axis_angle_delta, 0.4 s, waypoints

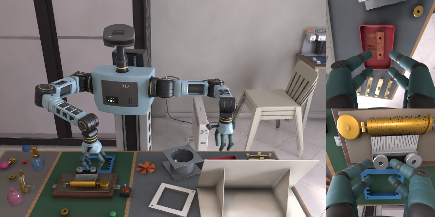R 482 -21 882, 0 1 -100, 14 -99 -1, 32, tips 18 -24 131, 19 24 131, -19 24 131, -19 -24 131. L 275 551 920, 0 0 -100, -94 -35 0, 31, tips 19 23 131, 19 -24 131, -19 -23 131, -19 23 131. Base. Camera 1536 478 1733, -88 -15 -45, -17 99 0

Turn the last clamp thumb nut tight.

right position: 0.0 -0.1 0.0; rotation: -0.01 0.01 1.00 1.7; gripper: 3.0; thumb: 0.0 0.3 0.0; index: 0.0 -0.3 0.0; middle: 0.0 -0.2 0.1; ring: 0.0 0.2 0.0
left position: 0.0 0.0 0.0; gripper: 3.1; thumb: 0.0 0.0 0.0; index: 0.0 0.0 0.0; middle: 0.0 0.0 0.0; ring: 0.0 -0.1 0.0
base: 0.0 0.0 0.0
